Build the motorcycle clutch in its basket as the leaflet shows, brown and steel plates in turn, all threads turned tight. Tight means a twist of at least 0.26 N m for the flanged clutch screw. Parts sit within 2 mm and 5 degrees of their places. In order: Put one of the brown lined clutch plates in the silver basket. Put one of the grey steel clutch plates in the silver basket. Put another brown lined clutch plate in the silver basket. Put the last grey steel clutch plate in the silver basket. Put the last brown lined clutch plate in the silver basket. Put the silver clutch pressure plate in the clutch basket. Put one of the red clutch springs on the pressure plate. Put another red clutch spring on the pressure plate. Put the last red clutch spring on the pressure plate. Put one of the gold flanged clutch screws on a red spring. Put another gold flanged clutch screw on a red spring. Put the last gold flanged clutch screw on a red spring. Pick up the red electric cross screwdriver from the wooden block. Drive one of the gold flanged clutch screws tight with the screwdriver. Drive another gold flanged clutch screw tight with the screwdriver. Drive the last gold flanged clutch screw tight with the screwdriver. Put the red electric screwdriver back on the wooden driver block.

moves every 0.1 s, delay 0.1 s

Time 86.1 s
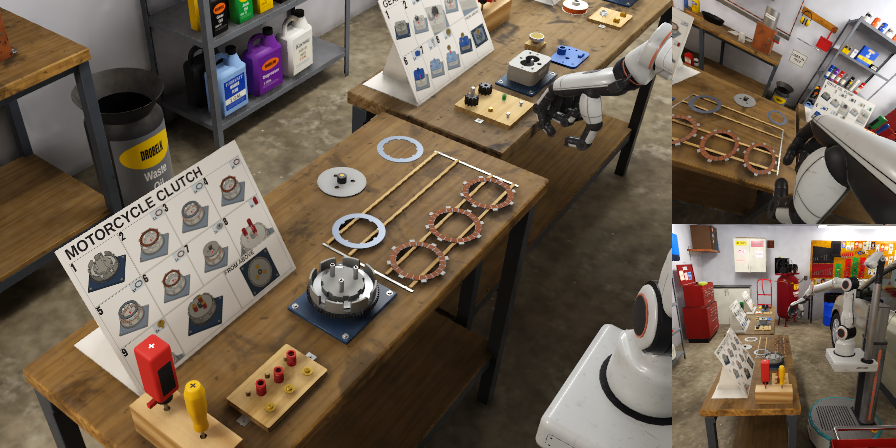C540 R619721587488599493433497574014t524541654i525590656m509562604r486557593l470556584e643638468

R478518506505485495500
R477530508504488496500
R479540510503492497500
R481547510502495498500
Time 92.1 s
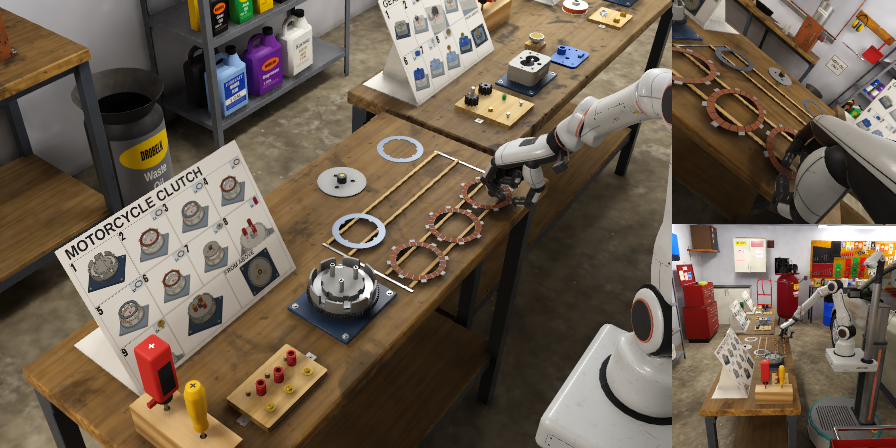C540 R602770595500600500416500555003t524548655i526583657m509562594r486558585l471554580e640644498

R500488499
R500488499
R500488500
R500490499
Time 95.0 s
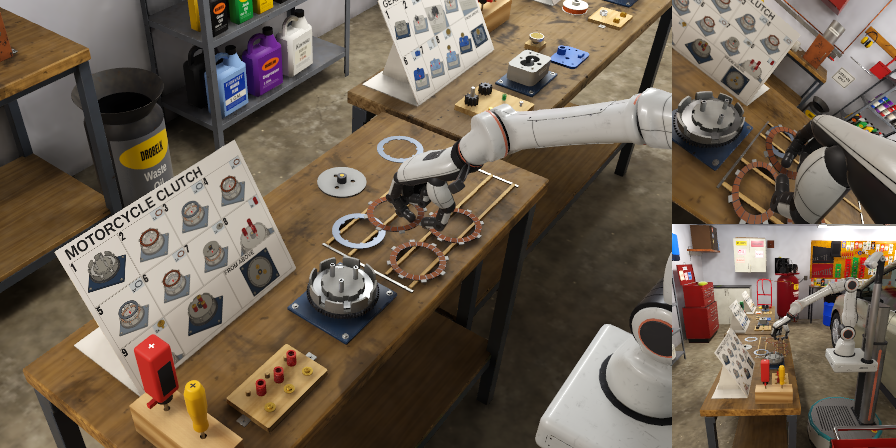C540 R542744544503600500419502558003t524548655i526583657m509562594r486558585l471554580e642637466

R473495465
R475495464
R476495463499501500500
R477495463
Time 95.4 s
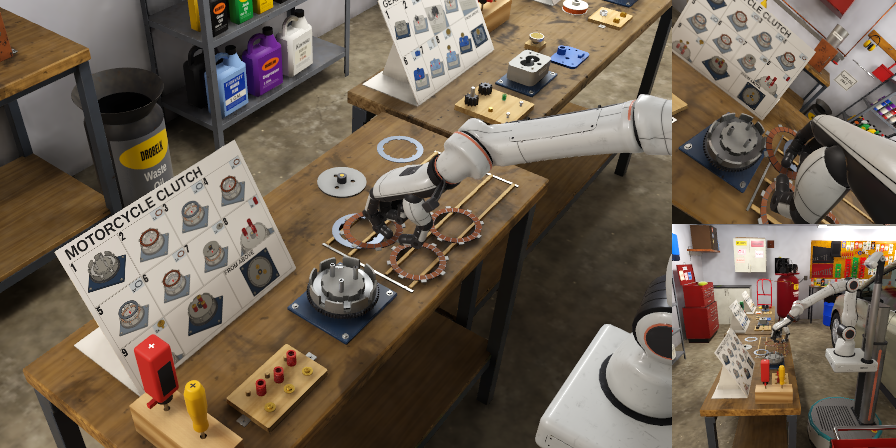C540 R530742529503600500419502559003t524548655i526583657m509562594r486558585l471554580e642637466

R477497463
R479501466
R481506470499501500500
R488513480
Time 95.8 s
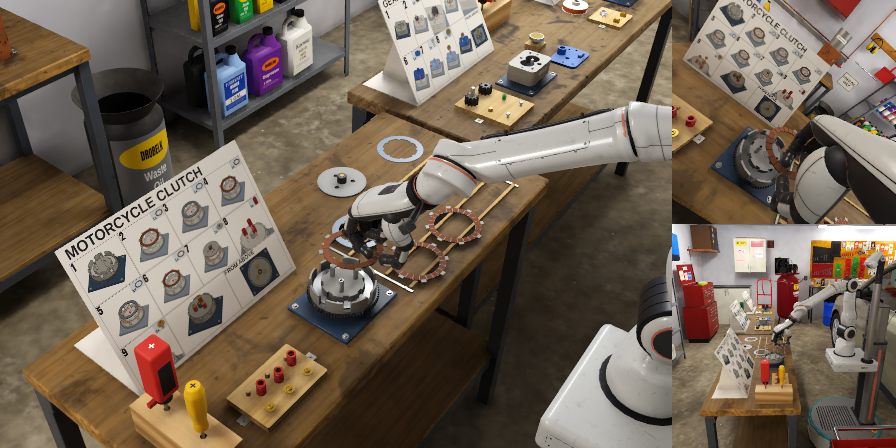C540 R520741513503600500420503560003t524548655i526583657m509562594r486558585l471554580e639638466

R496517492
R501512499
hold
hold
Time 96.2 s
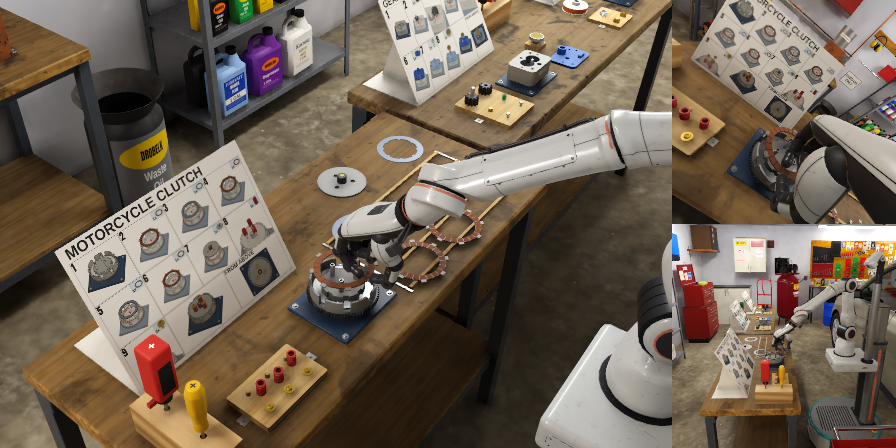C540 R517747508504600499421504561003t524548655i526583657m509562594r486558585l471554580e635638467

hold
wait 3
R501499501
hold
hold
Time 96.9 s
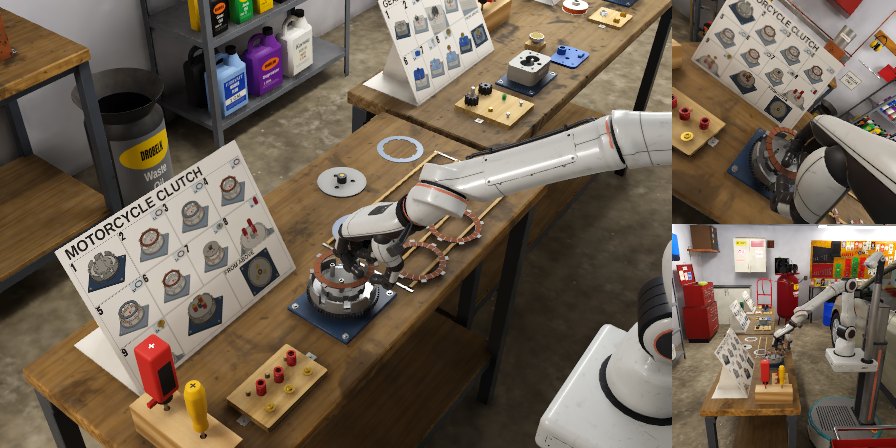C540 R517747508503600499421504561003t524548655i526583657m509562594r486558585l471554580e635638467

hold
R501504502500500501500
R500508503
R500511503501500501500
R501511501
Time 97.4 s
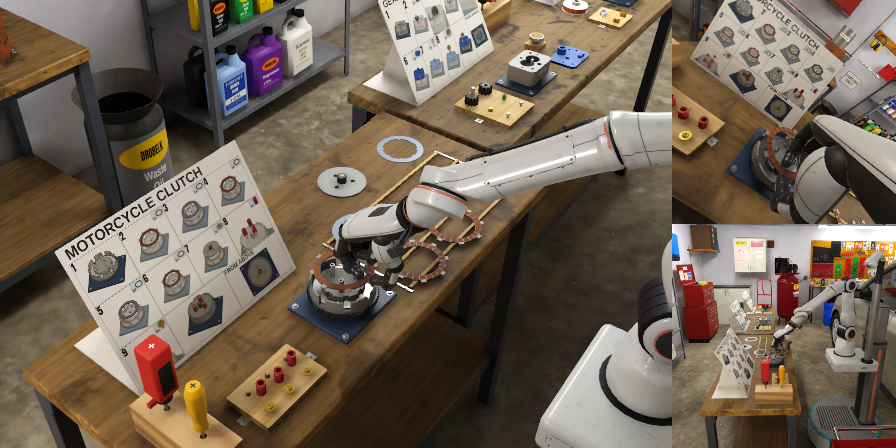C540 R517749509503600498421503561003t524548655i526583657m509562594r486558585l471554580e634638467

R501510500
R501510500
R501510500
R501510500
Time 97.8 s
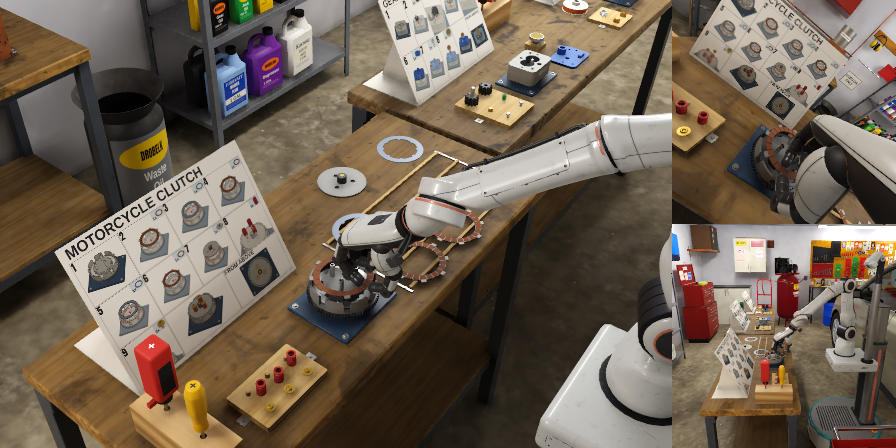C540 R517753509502600499421502561003t524548655i526583657m509562594r486558585l471554580e632638468

R501506500
hold
Rt501508496l500498502
Ri501492495
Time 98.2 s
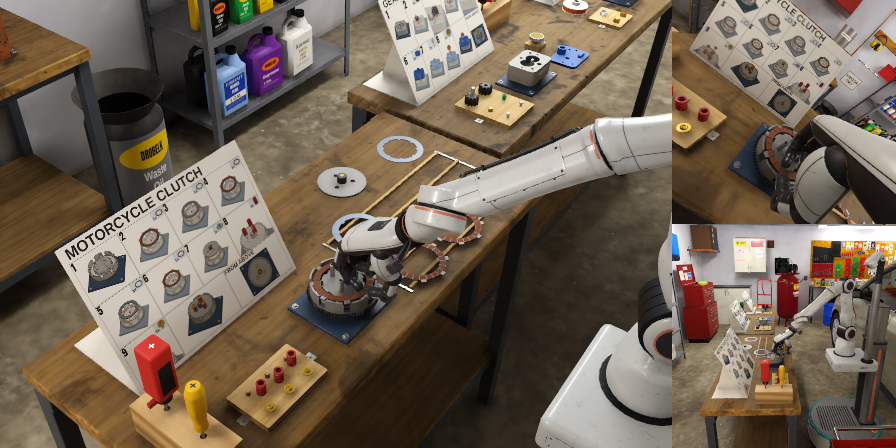C540 R516757509502600500421502561002t524549655i526582657m509562594r486558585l471554580e631638468

Rt501506498i501494497l500499501
Rt500502499i500498499l501501499
R502502501t500499500i500501500l500501499
Ri500502500l500501499
Rt500498500i500503500l501501500
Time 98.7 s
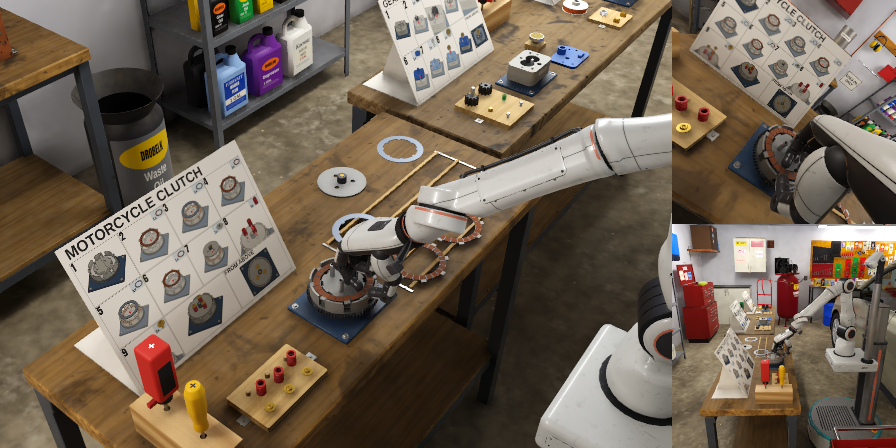C540 R516757509502600500421501561003t524548655i526582657m509562594r486558584l470553580e631638468

Rt500497500i500503500l501501500
Rt500493501i499506500m500500502r500500502l501501501
Rt500493500i499508500m500500504r500499505l500501502
Rt500496500i499506500m500500505r500499506l500501503
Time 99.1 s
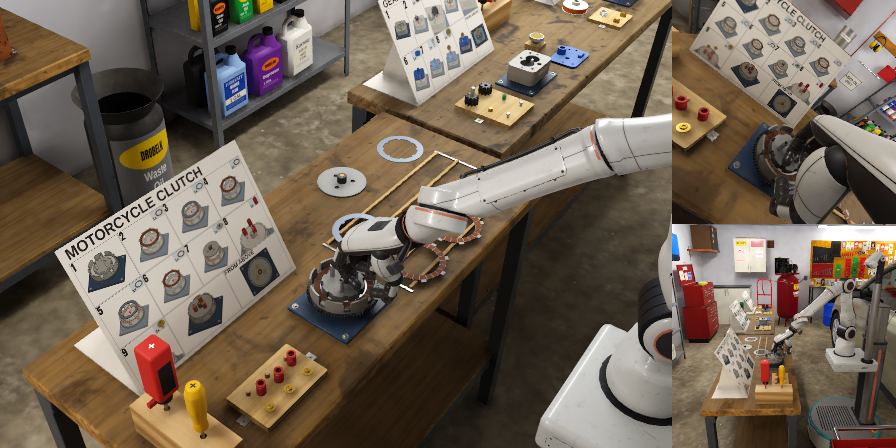C540 R516757509502600500421501561010t524543655i525588657m509562594r486558585l470554581e631638468

Rm500500506r499499506
R501502500m500500508r499500503l500501502
Rm500501509r500500503
Rm499501510
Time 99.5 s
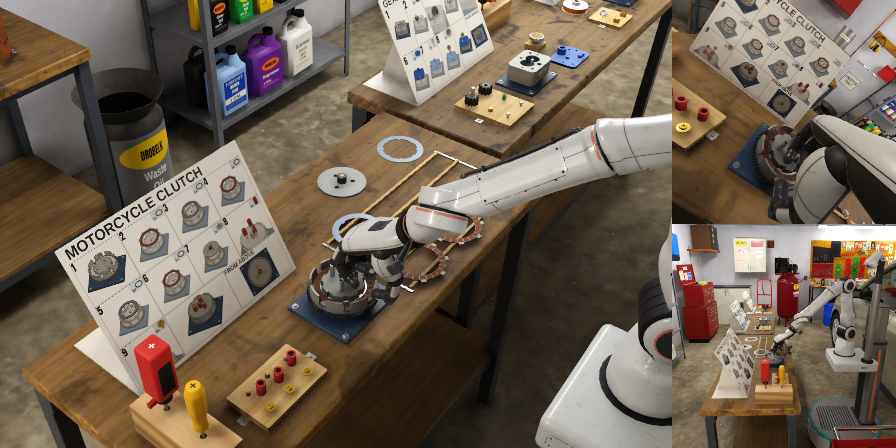C540 R516757509501600500421501561015t524541655i525592657m509561602r486557592l470555584e631638468

Rm499502510
hold
hold
Rm500501503
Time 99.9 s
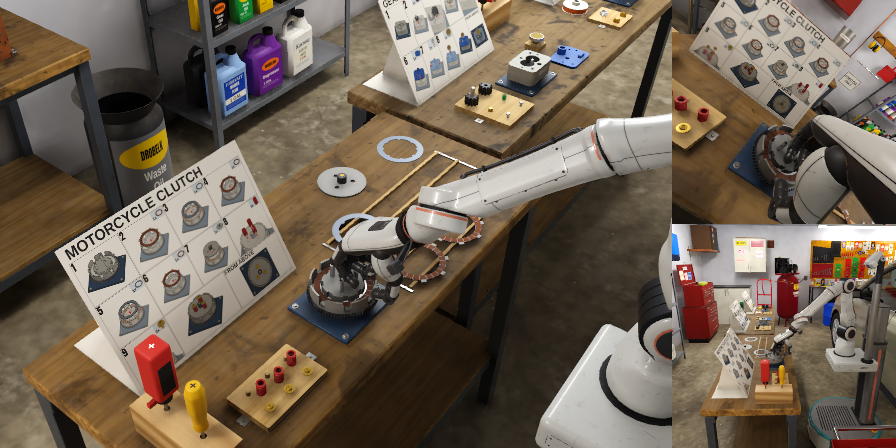C540 R516756509501600500421501561015t524541655i525593657m508562611r486557593l470555584e631638468

R501498500
R501488500m500501502
R501473502m500501500
R502460504m500499497
R502460514499502500500
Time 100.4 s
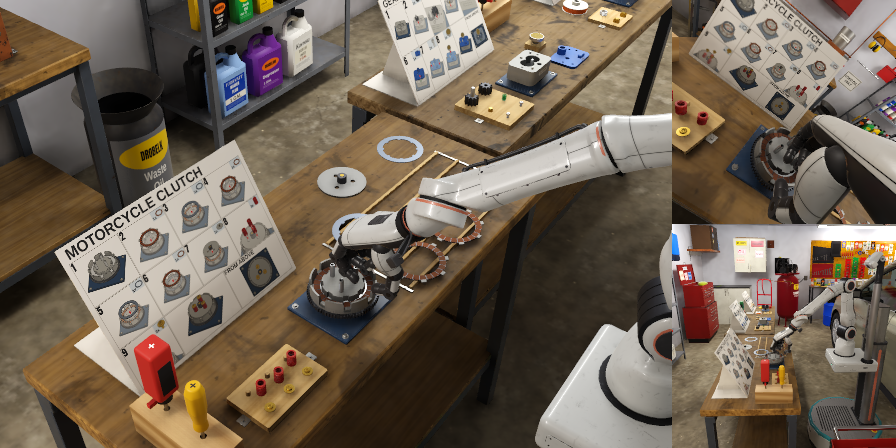C540 R517751509502600500421502561016t524541655i525593657m508563613r486557593l470555584e634638468

R502475531499505499500m500499497
R502490546500508499500m500499497
R502499552500509500500m500499497
R503502553501508500500m500500497
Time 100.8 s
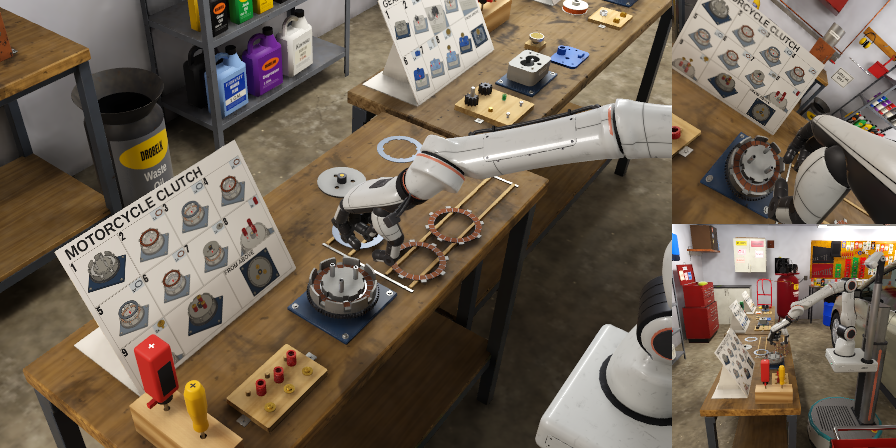C540 R517740521502600499425502566015t524541655i525592657m509561609r486557593l470555584e635638468

R503503554501508500500
R504504554501509501500m500501498
R506505553502509501500
R508505552502509500500
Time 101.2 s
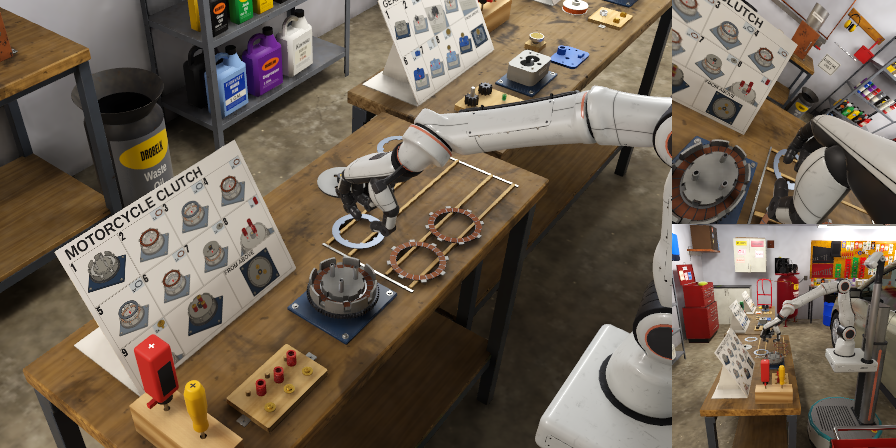C540 R518741544502600498434503575015t524541655i525592657m509562606r486557593l470555584e627639474

R509506552502509500500
R511507552502510501500
R513508551502510501500
R515508551502510500500
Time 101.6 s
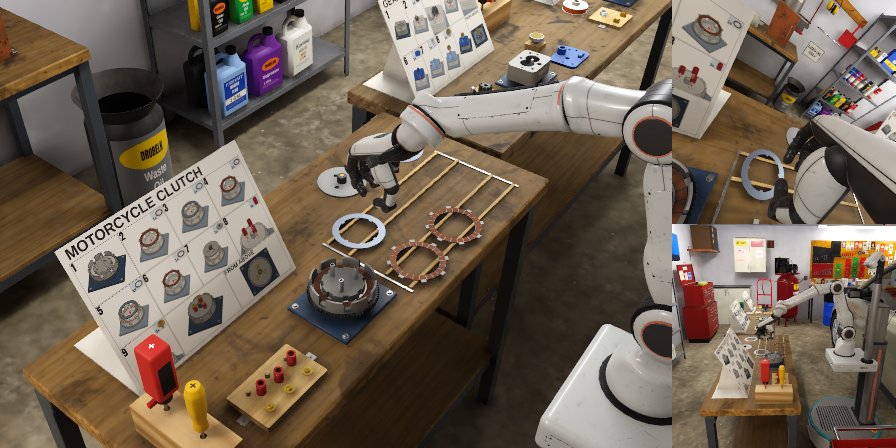C540 R521745566501600498445503583015t524541655i525592657m509562605r486557593l470555584e620642483

R516509550502510500500
R517509549502509501500
R517509550502510501500
R516509549502510500500
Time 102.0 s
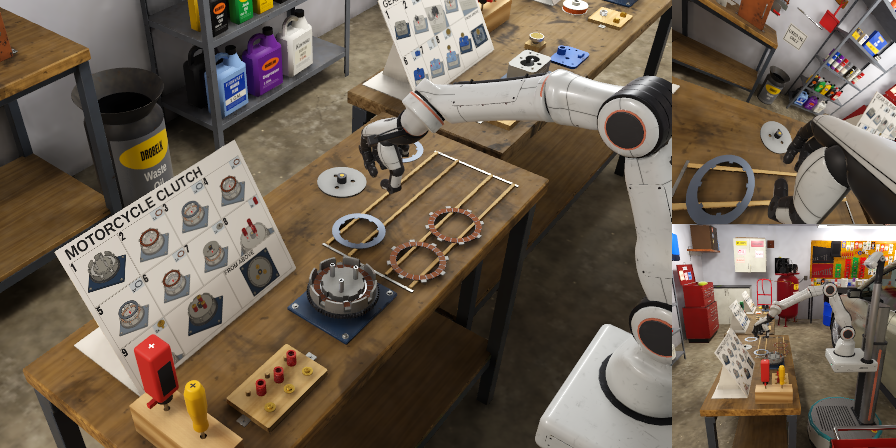C540 R528749588501600498457502590015t524541655i525592657m509562605r486557593l470555584e615647493

R516509549502510500500
R517510550502510500500
R517509550502510500500
R516509549502509500500
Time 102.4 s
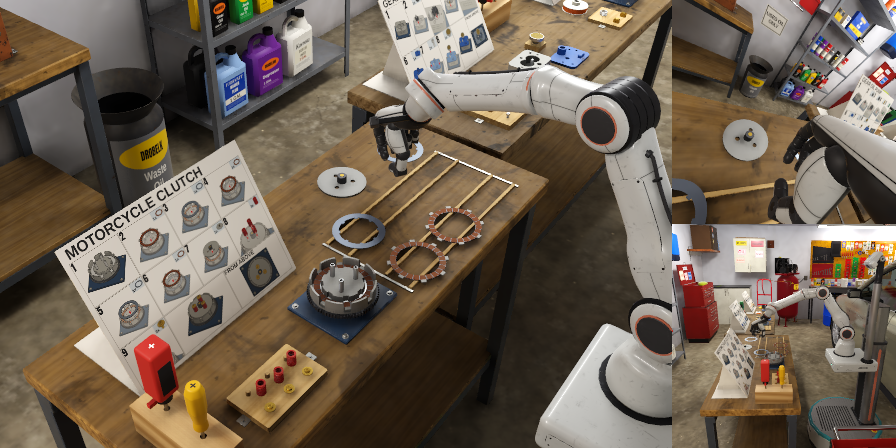C540 R534753610500600498471502596015t524541655i525592657m509562605r486557593l470555584e611653504

R516509549502509500500
R516512548502510500500
R514516542502509500500
R510520531502506500500
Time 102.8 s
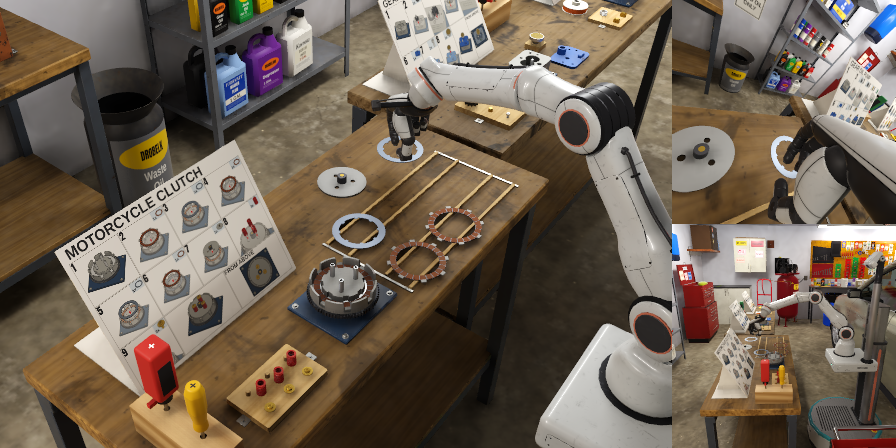C540 R540757628500600498482502598015t524541655i525592657m509562605r486557593l470555584e607664517

R506521517502503500500
R502516506
R500507500
hold
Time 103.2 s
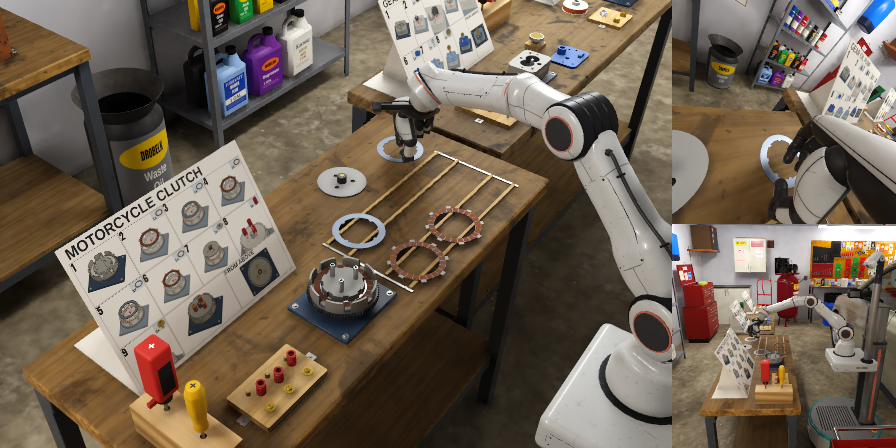C540 R544767640500600499489502599015t524541655i525592657m509562605r486557593l470555584e605671524

hold
hold
hold
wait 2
R500498498
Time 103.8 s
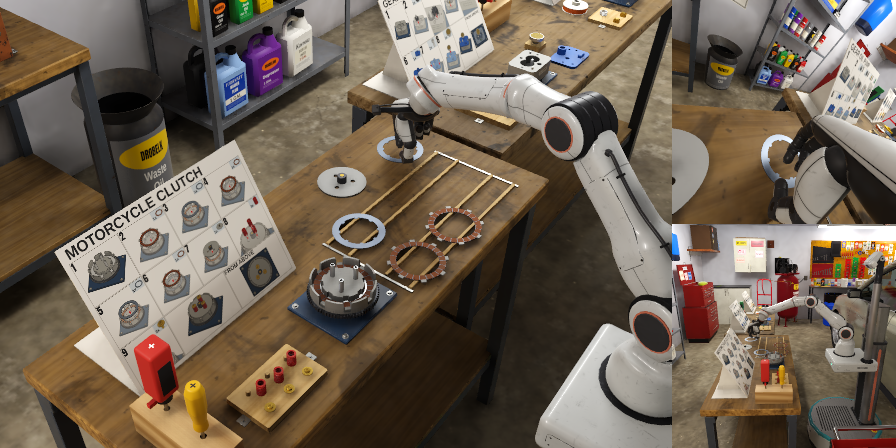C540 R544767640500600500490500599015t524541655i525592657m509562605r486557593l470555584e605671523

hold
hold
hold
R501506499500501501500
